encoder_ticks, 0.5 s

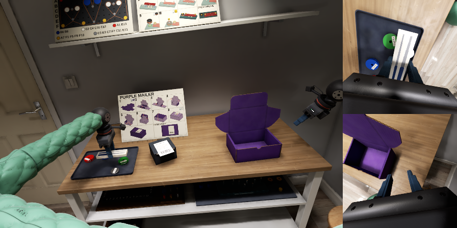R joints 114 57 -120 112 94 -44 15, 800 -244 170, 38 37 -85, 63 -78 -6, 40. L joints 91 79 -95 95 89 -86 -69, 710 669 101, 0 1 -100, -100 -10 0, 39. Torso joints 638. Base. Camera -25 245 675, 88 12 -45, 8 -99 -11
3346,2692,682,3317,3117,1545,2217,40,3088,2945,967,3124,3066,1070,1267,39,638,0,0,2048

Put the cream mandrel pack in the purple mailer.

3348,2692,683,3318,3118,1543,2218,40,3127,2879,958,3236,3081,1049,1449,31,636,0,0,2048
